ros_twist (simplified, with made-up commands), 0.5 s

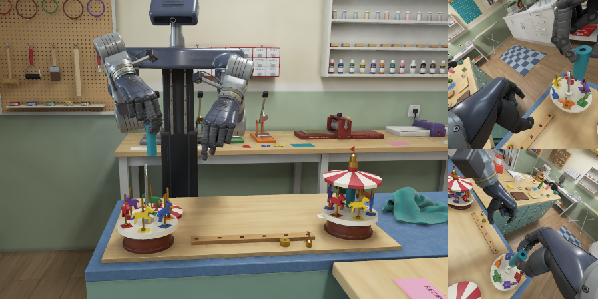R 655 -63 312, -7 16 -98, 86 50 2, 15, tips 15 32 124, 24 61 125, 6 63 125, -10 43 56, -22 41 51. L 697 83 254, -6 -17 -98, -94 34 0, 30, tips 15 -15 124, 15 -78 125, 6 -44 75, -9 -40 66, -21 -39 59. Base. Camera 1675 20 470, -97 10 -21, 10 99 1

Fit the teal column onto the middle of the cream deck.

right_twist: {linear: {x: 0.058, y: -0.027, z: -0.012}, angular: {x: 0.00, y: 0.00, z: 0.00}}
right_gripper: {position: 0.000}
right_thumb: {thumb_x: 0.000, thumb_y: 0.000, thumb_z: 0.000}
right_index: {index_x: 0.000, index_y: 0.000, index_z: 0.000}
right_middle: {middle_x: 0.000, middle_y: 0.000, middle_z: 0.000}
right_ring: {ring_x: 0.000, ring_y: 0.000, ring_z: 0.000}
right_little: {little_x: 0.000, little_y: 0.000, little_z: 0.000}
left_twist: {linear: {x: 0.001, y: -0.001, z: 0.000}, angular: {x: 0.00, y: 0.00, z: 0.00}}
left_gripper: {position: 0.030}
left_thumb: {thumb_x: 0.000, thumb_y: 0.000, thumb_z: 0.000}
left_index: {index_x: 0.000, index_y: 0.000, index_z: 0.000}
left_middle: {middle_x: 0.000, middle_y: 0.000, middle_z: 0.000}
left_ring: {ring_x: 0.000, ring_y: 0.000, ring_z: 0.000}
left_little: {little_x: 0.000, little_y: 0.000, little_z: 0.000}
cmd_vel: {linear: {x: 0.000, y: 0.000}, angular: {z: 0.000}}
